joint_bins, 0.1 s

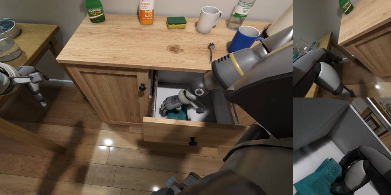R joints 97 81 -120 112 79 -8 -29, 458 -321 605, -4 -5 -100, 58 81 -6, 40, tips 12 11 104, 18 64 105, 3 63 105, -11 63 103, -23 66 91. L joints 86 29 -51 118 34 -92 44, 678 40 870, 4 -1 -100, -95 31 -4, 81, tips 13 10 103, 18 -89 104, 3 -89 105, -11 -90 102, -24 -88 86. Torso joints 113. Camera 306 -45 1184, 43 -35 -83, -63 -77 0

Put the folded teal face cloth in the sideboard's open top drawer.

131 135 131 135 132 121 124 121 128 129 128 128 128 128 128 128 128 128 128 128 128 128 128 128 128 128 128 128 128 128 255 128 128 128 128 128 128 128 128 128 128 128 128 128 128 128 128
